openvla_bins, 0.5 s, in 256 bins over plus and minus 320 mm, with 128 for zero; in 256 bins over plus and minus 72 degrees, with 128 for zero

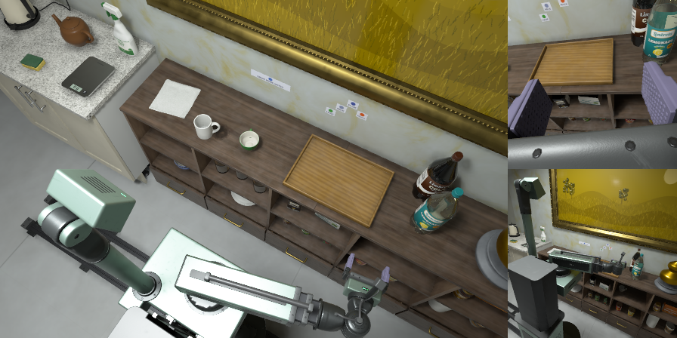R 337 288 1105, 37 -71 61, 93 33 -18, 94. Base. Camera 1764, 0 -47 -89

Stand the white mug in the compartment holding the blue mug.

128 137 146 128 128 128 255 128 128 128
